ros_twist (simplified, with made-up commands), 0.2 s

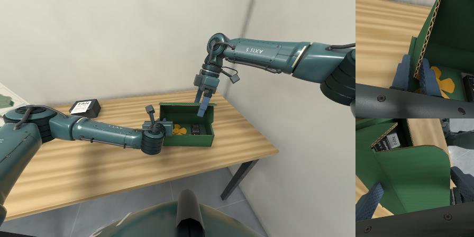R 503 -49 208, -24 22 -95, -97 -4 23, 110. L 523 109 108, 91 6 -41, 7 -100 0, 16. Base. Head 4 40. Camera 114 6 473, 76 5 -65, 7 -100 0

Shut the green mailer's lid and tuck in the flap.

right_twist: {linear: {x: -0.001, y: -0.003, z: 0.003}, angular: {x: 0.00, y: 0.00, z: 0.00}}
right_gripper: {position: 0.110}
left_twist: {linear: {x: -0.064, y: 0.003, z: 0.004}, angular: {x: 0.00, y: 0.00, z: 0.00}}
left_gripper: {position: 0.016}
cmd_vel: {linear: {x: 0.000, y: 0.000}, angular: {z: 0.00}}
head: {pan: 0.00, tilt: 0.00}
